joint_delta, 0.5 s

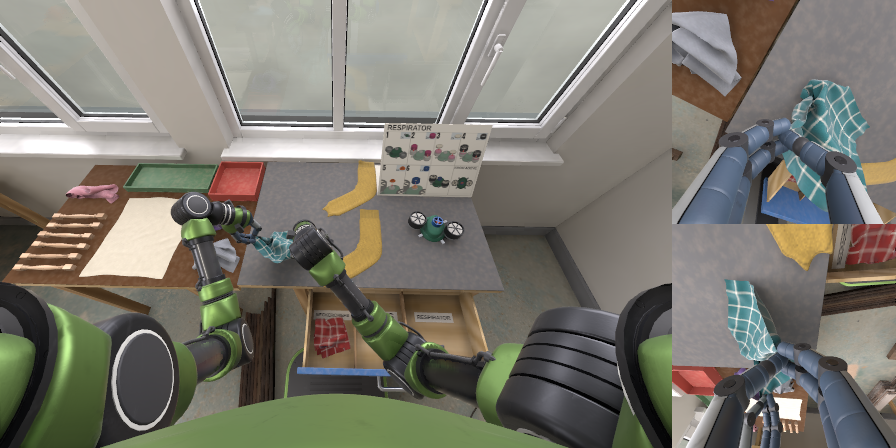R joints -46 5 116 -22 -75 -131, 443 126 917, 12 31 -94, -99 1 -12, 0, tips 0 -4 146, 12 2 147, -12 2 147. L joints 21 7 111 47 -106 115, 500 288 893, 3 -8 -100, 46 -88 9, 0, tips 0 3 143, 12 -2 146, -12 2 146. Torso joints 609. Base. Head 0 57. Camera 103 2 1601, 54 0 -84, 0 -100 0

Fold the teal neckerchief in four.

R500519539484443461501t500527483i500479488m500478487 L526495582513493588500t500478486i500519490m500518490 B500500500
